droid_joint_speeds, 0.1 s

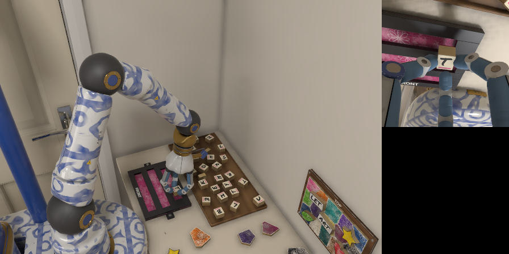R joints -44 23 -17 120 11 51 121, 346 169 55, -21 -7 -97, -19 -98 11, 19, tips 0 -19 146, 17 10 146, -11 7 144. Torso joints 498. Camera 203 -620 934, 19 76 -62, 97 -25 -1

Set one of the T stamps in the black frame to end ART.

[0.06, 0.08, 0.02, 0.06, 0.16, -0.15, -0.02, 0.97, 0.000, 0.000, 0.000, 0.000, 0.000, 0.000, 0.000, 0.000, 0.000, 0.000]
